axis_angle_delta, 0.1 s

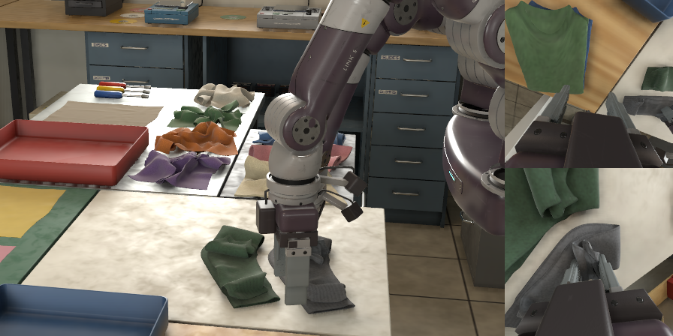R 390 20 831, 0 -37 -93, -22 -91 36, 36. L 393 359 942, 0 0 -100, 26 -96 0, 70. Base. Camera 336 1318 1456, 11 -93 -34, -99 -12 2

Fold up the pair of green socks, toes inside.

right position: 0.2 0.9 0.1; rotation: 0.66 -0.24 0.71 0.1
base: 0.0 0.0 0.0
